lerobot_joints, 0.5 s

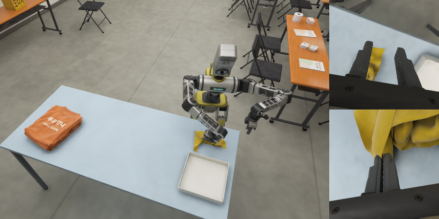R joints 100 2 -119 70 -63 101 -101, 414 -76 70, -36 -42 -83, 20 83 -51, 1. L joints 115 47 -99 104 108 -96 -40, 424 201 220, 0 1 -100, 99 -11 0, 35. Torso joints 354. Base. Camera 1441 -289 1430, -69 -6 -72, -10 100 1
{"right_j1.pos": 99.6, "right_j2.pos": 2.1, "right_j3.pos": -118.5, "right_j4.pos": 70.2, "right_j5.pos": -63.1, "right_j6.pos": 100.7, "right_j7.pos": -101.2, "right_grip.pos": 1, "left_j1.pos": 114.5, "left_j2.pos": 47.1, "left_j3.pos": -98.5, "left_j4.pos": 103.6, "left_j5.pos": 108.1, "left_j6.pos": -95.7, "left_j7.pos": -40.2, "left_grip.pos": 32, "t1.pos": 353.7, "forward.pos": 0.0, "left.pos": 0.0, "turn_left.pos": 0.0}

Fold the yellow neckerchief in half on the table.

{"right_j1.pos": 103.7, "right_j2.pos": 9.8, "right_j3.pos": -117.2, "right_j4.pos": 79.2, "right_j5.pos": -61.0, "right_j6.pos": 92.8, "right_j7.pos": -81.7, "right_grip.pos": 3, "left_j1.pos": 111.0, "left_j2.pos": 43.9, "left_j3.pos": -100.3, "left_j4.pos": 104.8, "left_j5.pos": 105.2, "left_j6.pos": -90.4, "left_j7.pos": -39.2, "left_grip.pos": 32, "t1.pos": 355.9, "forward.pos": -0.2, "left.pos": 0.0, "turn_left.pos": 0.0}
